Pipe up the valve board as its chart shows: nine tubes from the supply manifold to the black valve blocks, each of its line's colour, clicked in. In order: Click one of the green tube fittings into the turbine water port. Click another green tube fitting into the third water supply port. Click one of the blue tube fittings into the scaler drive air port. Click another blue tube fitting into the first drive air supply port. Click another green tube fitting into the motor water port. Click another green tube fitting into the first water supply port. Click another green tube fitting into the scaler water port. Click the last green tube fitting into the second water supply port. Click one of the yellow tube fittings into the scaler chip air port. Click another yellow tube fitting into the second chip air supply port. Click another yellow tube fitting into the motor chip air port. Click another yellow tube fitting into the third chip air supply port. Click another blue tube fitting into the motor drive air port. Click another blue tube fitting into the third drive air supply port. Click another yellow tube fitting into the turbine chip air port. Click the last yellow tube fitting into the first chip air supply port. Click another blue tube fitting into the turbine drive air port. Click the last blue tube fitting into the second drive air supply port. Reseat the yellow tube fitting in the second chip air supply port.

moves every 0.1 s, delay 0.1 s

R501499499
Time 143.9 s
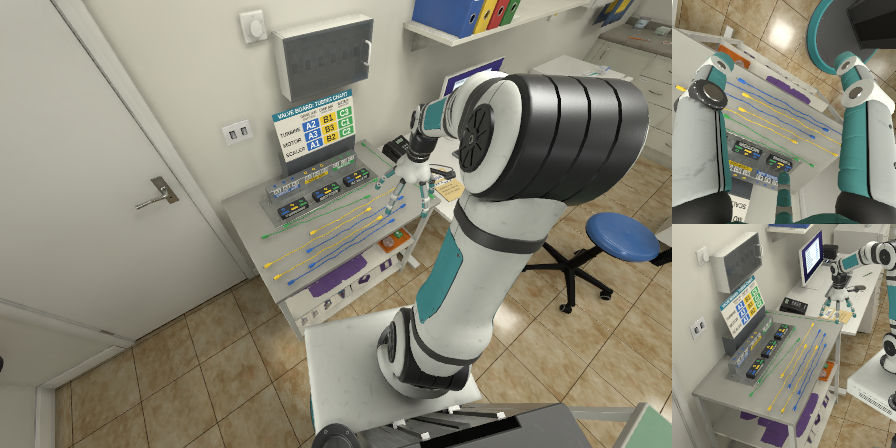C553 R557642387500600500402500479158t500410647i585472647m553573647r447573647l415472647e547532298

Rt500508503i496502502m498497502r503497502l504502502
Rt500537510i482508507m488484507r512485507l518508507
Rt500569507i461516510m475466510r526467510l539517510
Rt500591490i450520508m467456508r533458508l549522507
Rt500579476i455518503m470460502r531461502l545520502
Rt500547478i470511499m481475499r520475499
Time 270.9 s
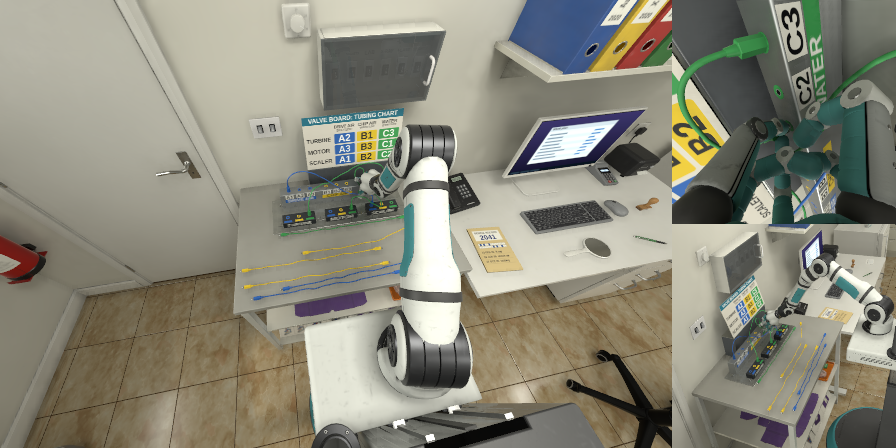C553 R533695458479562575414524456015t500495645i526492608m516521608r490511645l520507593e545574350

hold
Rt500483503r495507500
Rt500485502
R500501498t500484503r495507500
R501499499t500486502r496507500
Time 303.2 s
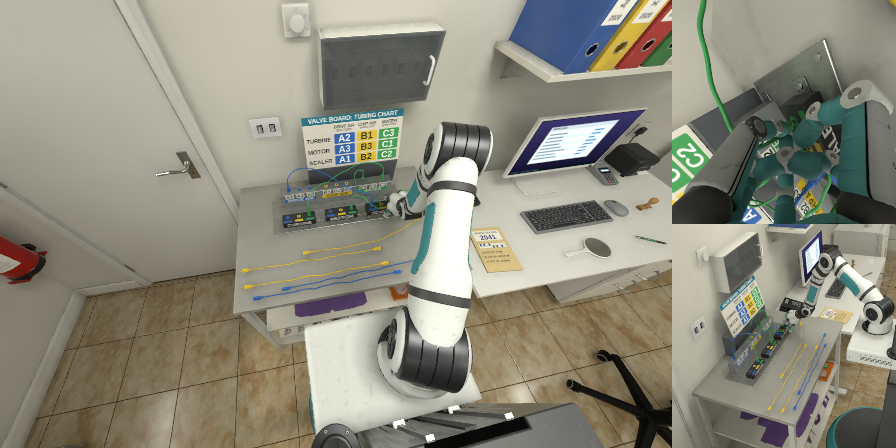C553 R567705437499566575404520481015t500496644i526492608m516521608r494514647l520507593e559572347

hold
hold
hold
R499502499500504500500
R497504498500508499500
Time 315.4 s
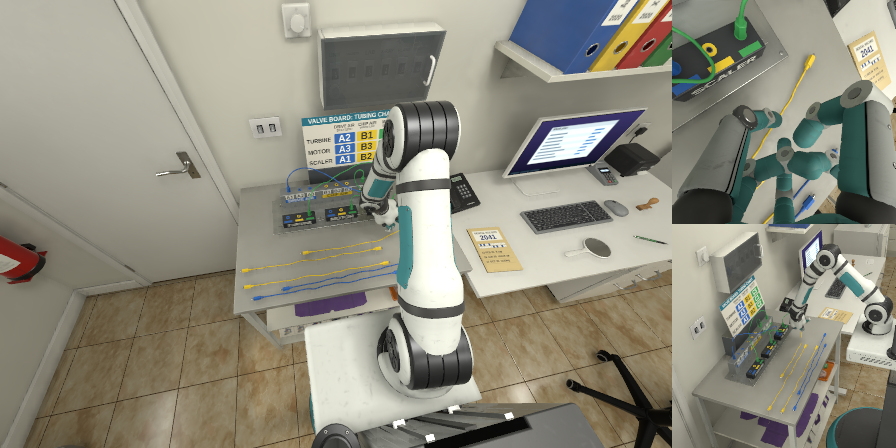C553 R560698404551581528535510407027t500483646i526492608m516521608r488517646l520507593e534558338

R496507491491490489500
R497508492491490489500
R499511494491490489500
R502513495492491489500
R505514498494495492500
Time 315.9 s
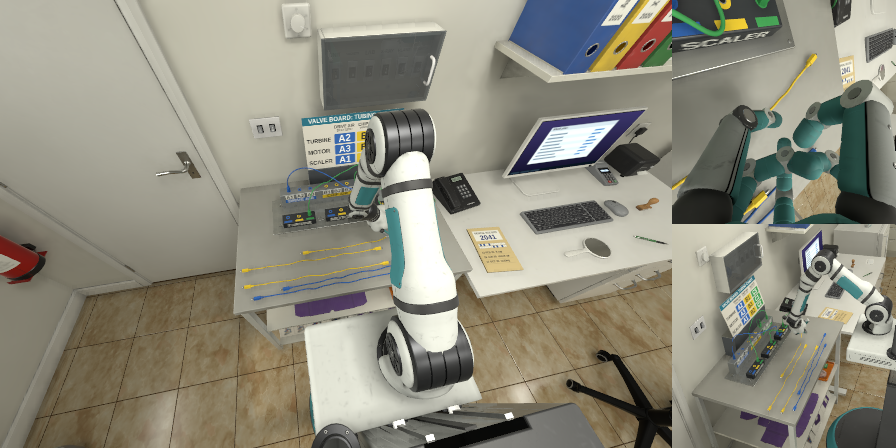C553 R559703400563573525552485416027t500483646i526492608m516521608r488517646l520507593e528566343

R507513500497499496500
R506508500
hold
hold
R498497493499499500500
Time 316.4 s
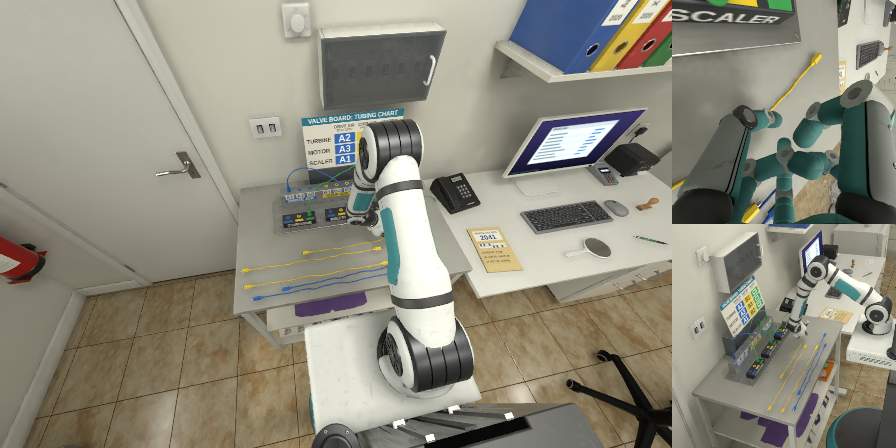C554 R561708400567571524552478418027t500483646i526492608m516521608r488517646l520507593e528570346

R495495486
R494495479
R493496475502500500500
R493497475502501501500
R495499477501501501500
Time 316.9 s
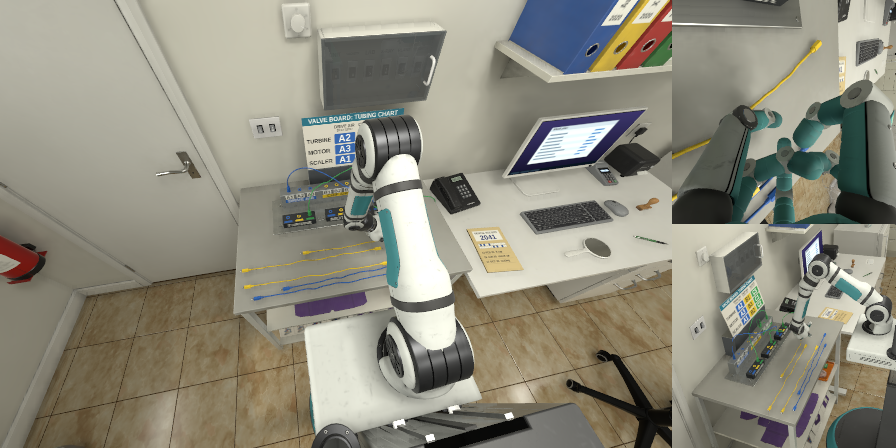C553 R558706391566570525553479418027t500483646i526492608m516521608r488517646l520507593e525565342

R500503484
R503506489499501500500
R503505494
R502501498499500500500
hold
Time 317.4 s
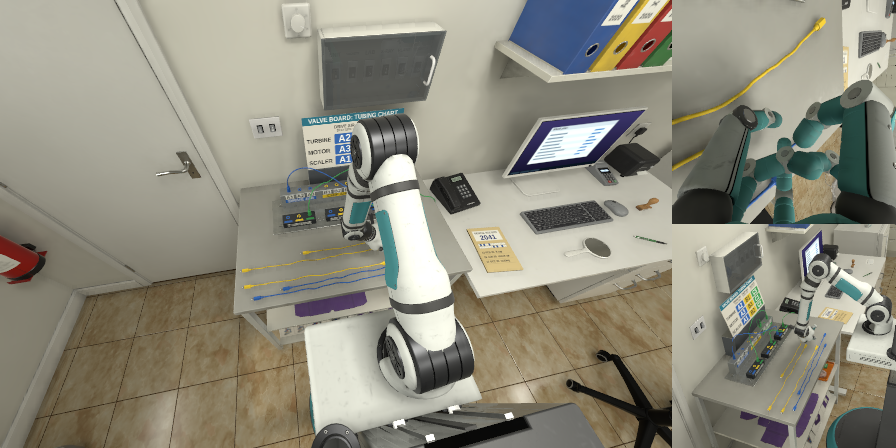C553 R557708384566571524552478418027t500483646i526492608m516521608r488517646l520507593e524565342

hold
hold
hold
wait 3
R499498493499499499500
R496496486499498499500
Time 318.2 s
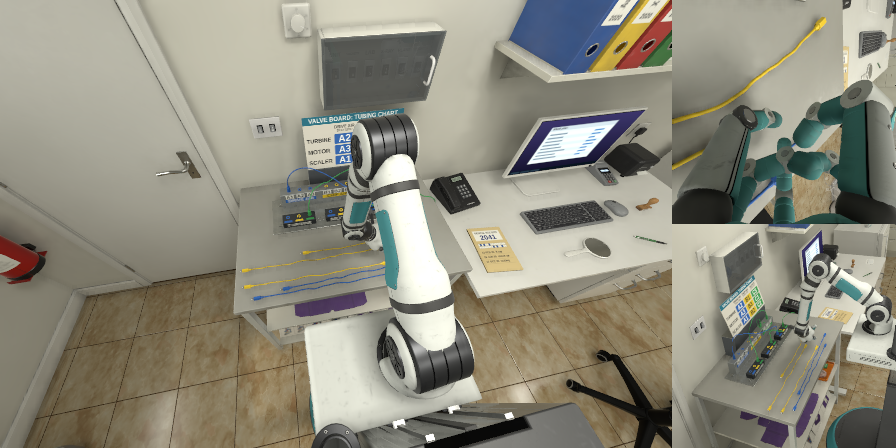C553 R557707383567571523553477418027t500483646i526492608m516521608r488517646l520507593e523565342

R494495480501499500500
R493496476502501501500
R494497475502501501500
R495499477
R499503483500501500500
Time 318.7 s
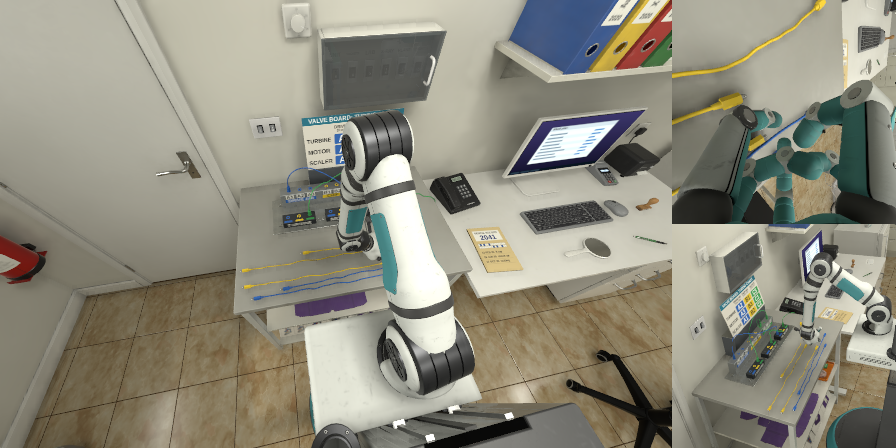C553 R554706371566570525553480418027t500483646i526492608m516521608r488517646l520507593e519562338

R502506490498501500500
R503504495
hold
hold
hold
R499498493499499500500
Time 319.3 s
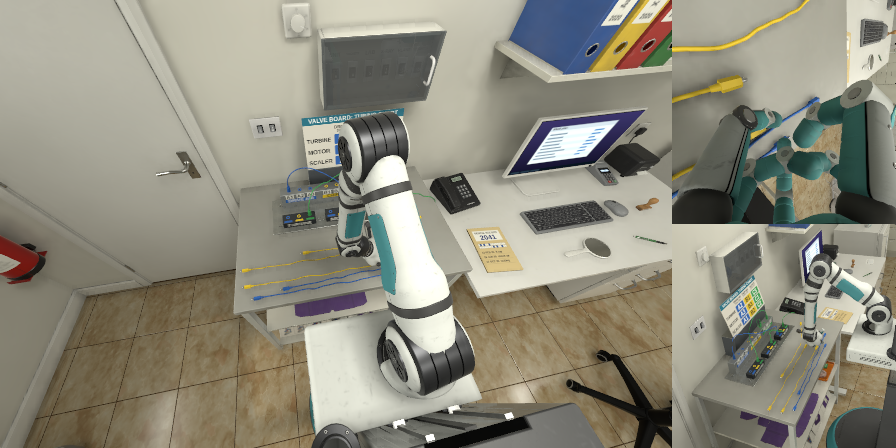C553 R554708369567571524552478418027t500483646i526492608m516521608r488517646l520507593e518563338

R496496486499498499500
R494495480501499500500
R493496476502501501500
R494498475502501501500
R495499477501501501500
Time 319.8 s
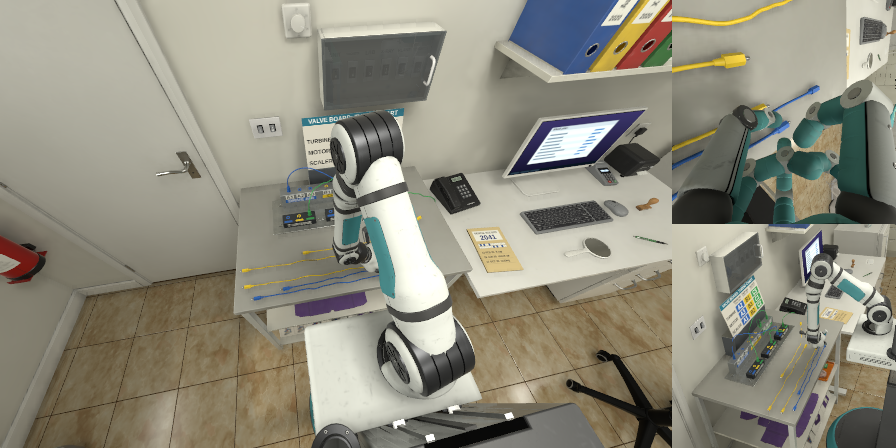C553 R551706361566571525553479418027t500483646i526492608m516521608r488517646l520507593e515561335

R499502483500501500500
R503506490498501499500
R503505496
hold
hold
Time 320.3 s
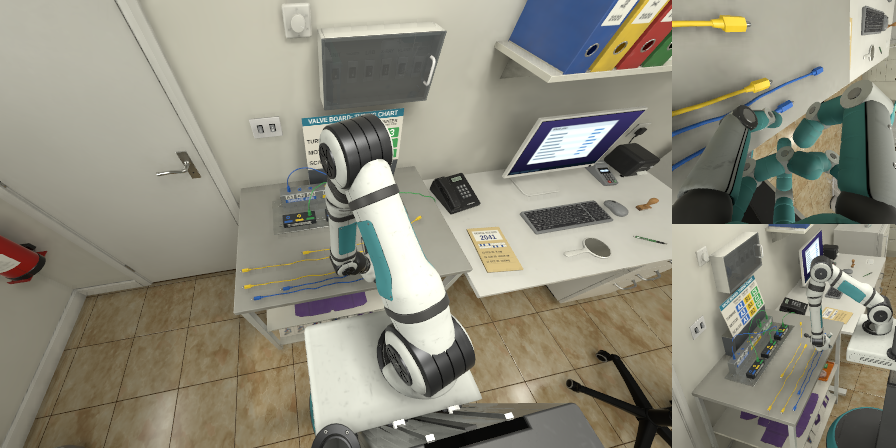C553 R551708353567571523552478418027t500483646i526492608m516521608r488517646l520507593e511562334

R500490498501499502500
R499480500503498503500
R502473506504498506500
R508470513505498510500
R518472524507501512500
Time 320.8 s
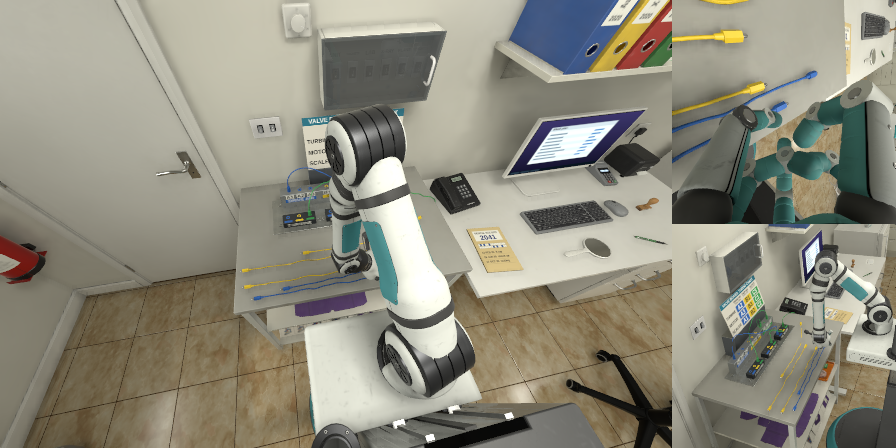C553 R551699355561574528556485418027t500483646i526492608m516521608r488517646l520507593e520549325

R526478534507504514500
R531486539506504514500
R533491540506502514500
R534496540505501515500
R535498540504500516500
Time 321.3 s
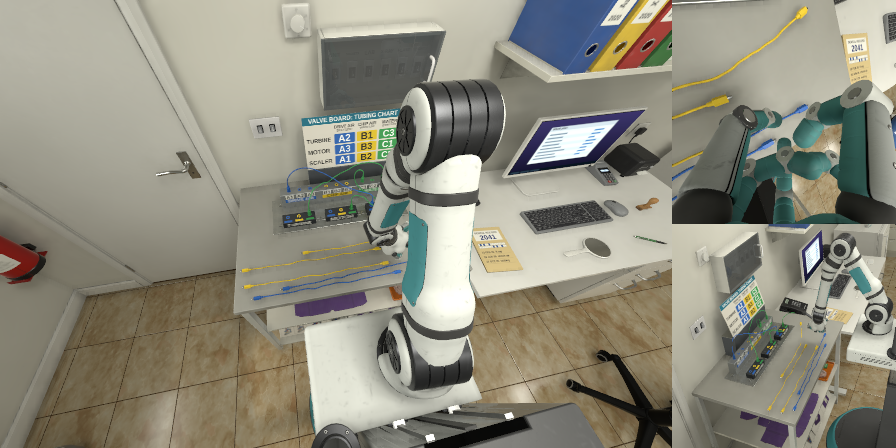C553 R564690376541584535552509415027t500483646i526492608m516521608r488517646l520507593e543542320

R535500539503499516500
R535501539503499517500
R535502539503498518500
R535502539503497518500
R534502539502497518500
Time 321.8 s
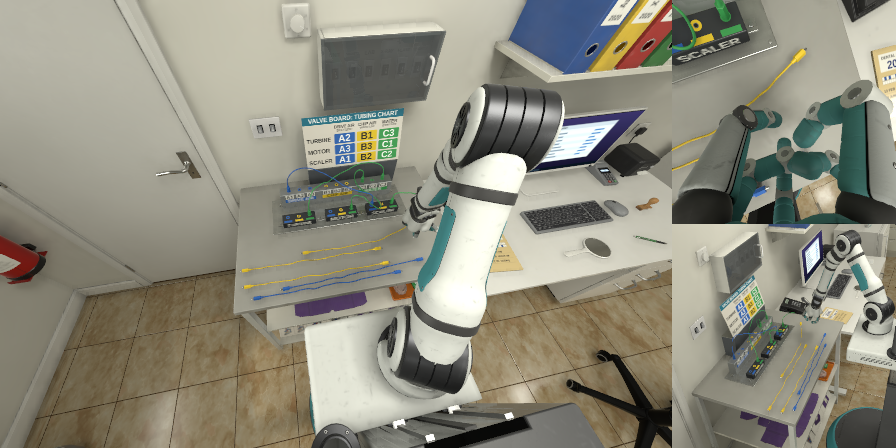C553 R582692398511591539548530417027t500483646i526492608m516521608r488517646l520507593e562548326

R534501539502496518500
R533502538502495518500
R532503538503495518500
R531505538503494516500
R530506538504494515500
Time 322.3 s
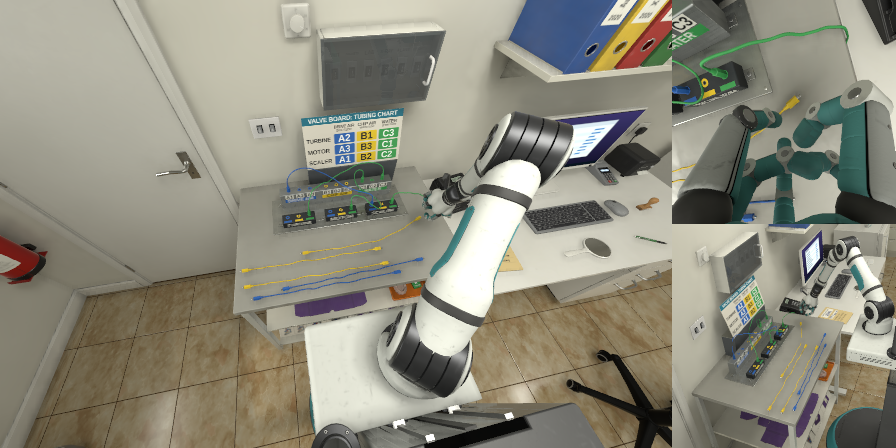C553 R598694418480589541542545421027t500483646i526492608m516521608r488517646l520507593e577562333

R527506536504494513500
R524507534505494511500
R518508531505494508500
R514508528505494505500
R507509522505496502500
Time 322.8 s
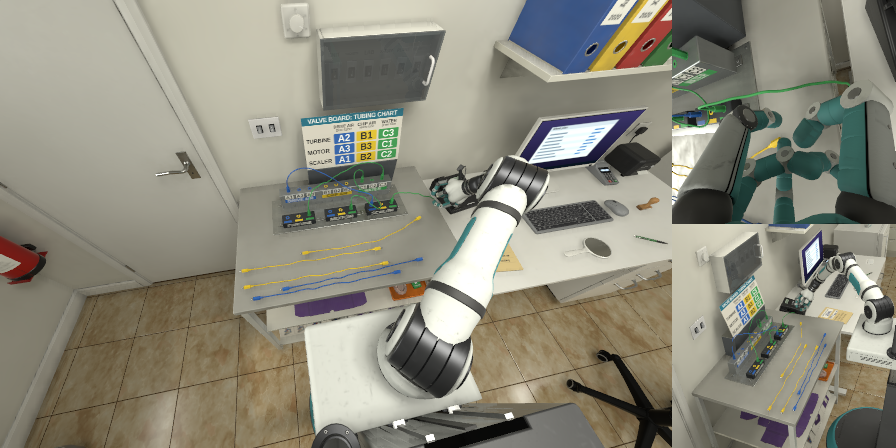C554 R611698437456580541540559429027t500483646i526492608m516521608r488517646l520507593e591591342

R501510515504498500500
R498505508
hold
R499498500501500500500
hold
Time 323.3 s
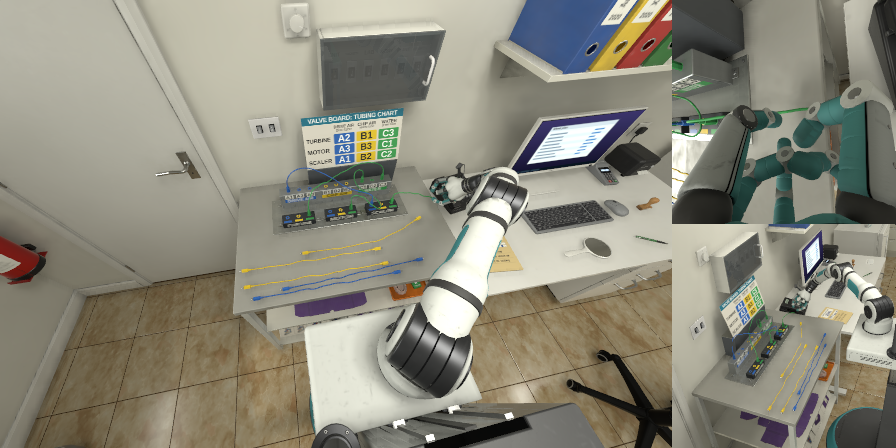C554 R613702445452577543542562434027t500483646i526492608m516521608r488517646l520507593e593604344

R500499499
hold
R497503501
R493508504
R491511506
